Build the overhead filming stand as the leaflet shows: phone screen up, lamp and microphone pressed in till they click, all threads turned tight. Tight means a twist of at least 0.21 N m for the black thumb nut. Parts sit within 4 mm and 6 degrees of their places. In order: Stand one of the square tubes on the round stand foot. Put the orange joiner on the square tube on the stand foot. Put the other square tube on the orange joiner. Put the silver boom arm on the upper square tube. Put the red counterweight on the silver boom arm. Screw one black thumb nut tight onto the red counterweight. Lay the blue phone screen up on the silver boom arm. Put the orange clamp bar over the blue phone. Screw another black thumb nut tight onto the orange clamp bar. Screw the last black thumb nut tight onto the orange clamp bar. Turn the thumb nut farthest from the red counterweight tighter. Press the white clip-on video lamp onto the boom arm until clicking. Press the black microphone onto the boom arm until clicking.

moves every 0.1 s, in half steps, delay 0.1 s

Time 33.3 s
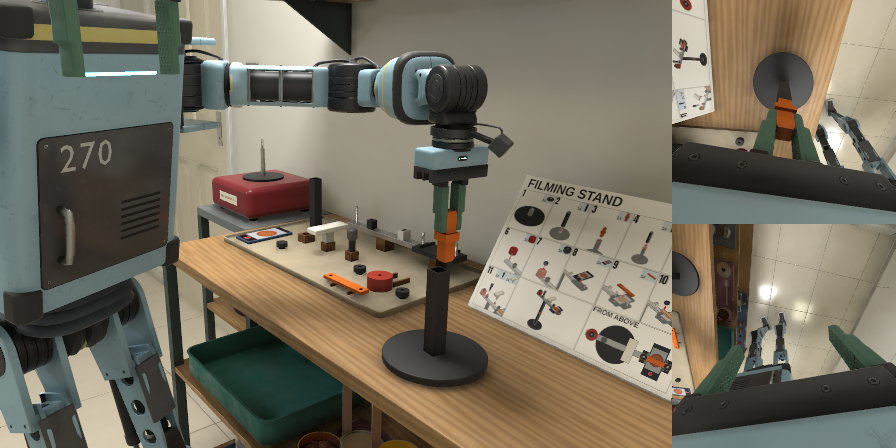C516 R450505396500600500452500412110e393485358 L545566469499600499414499449019e509514538

L494504506
L490508510501500498500
L490516510
L493522508
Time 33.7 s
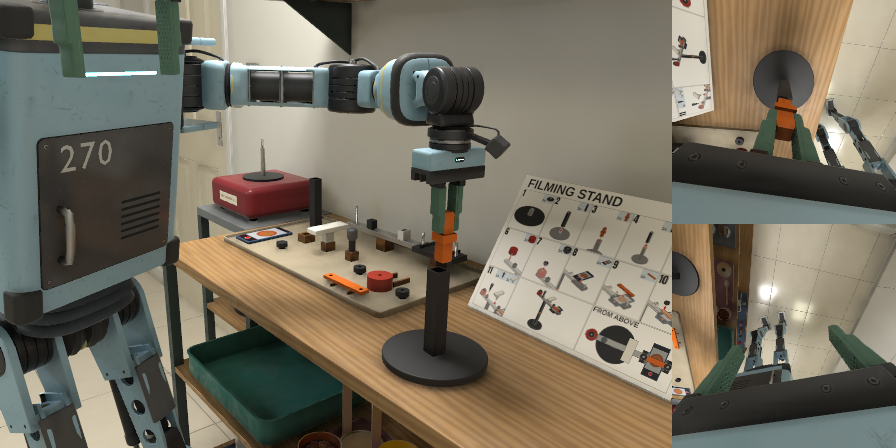C516 R450505396500600500452501412110e393485358 L544567470500600499414499449019e509515540

L497516505
hold
hold
hold
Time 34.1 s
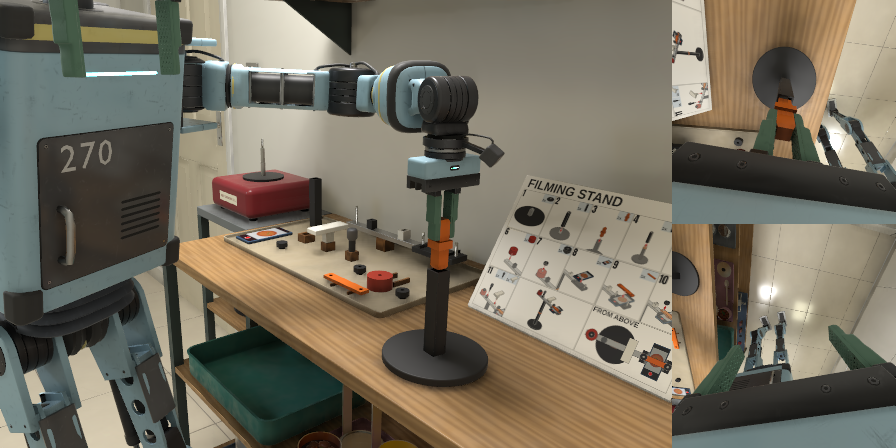C516 R450505396500600500452500412110e393485358 L543571471500600499414500449019e509516542

hold
L499502497502500501500
L499506497
L500510500
L500510500
